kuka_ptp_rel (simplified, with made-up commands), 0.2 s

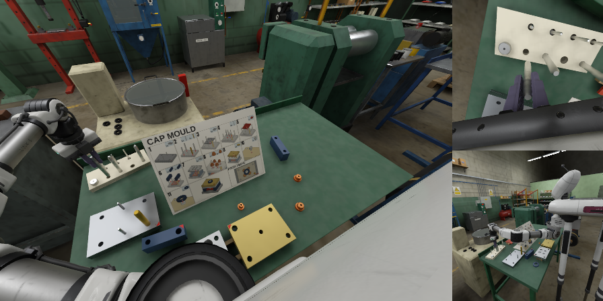R joints -62 99 92 76 -99 -90 -51, 798 241 134, 0 0 -100, 60 -80 0, 13. Torso joints 675. Base. Head -26 47. Camera 242 -34 607, 62 -30 -73, -43 -90 0

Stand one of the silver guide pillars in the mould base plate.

PTP_REL {A1 -4.42, A2 1.81, A3 0.09, A4 10.38, A5 -1.74, A6 1.67, A7 -5.77}
GRIP(0.5)
SET_torso({t1 -1.7})
